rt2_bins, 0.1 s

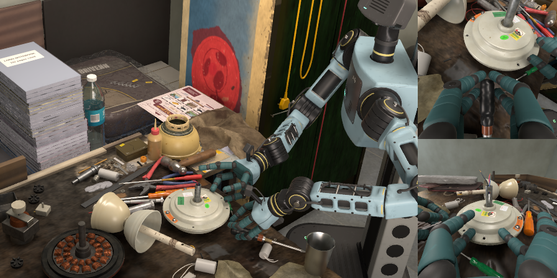R 487 271 78, 70 69 -18, 70 -71 0, 98, tips 19 -28 131, 19 86 120, -19 28 131, -19 -30 131. L 433 391 47, 65 -22 -73, -22 -97 10, 3, tips 19 10 131, 19 -10 132, -19 -20 135, -19 20 135. Camera 524 1727 1172, 0 -84 -54, -100 -5 7

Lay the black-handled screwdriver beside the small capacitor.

0 128 128 128 128 128 128 32 128 128 128 128 128 128 128 128 128 128 128 128 128 128 126 128 128 128 247 128 128 128 128 128 128 128 128 128 128 128 128
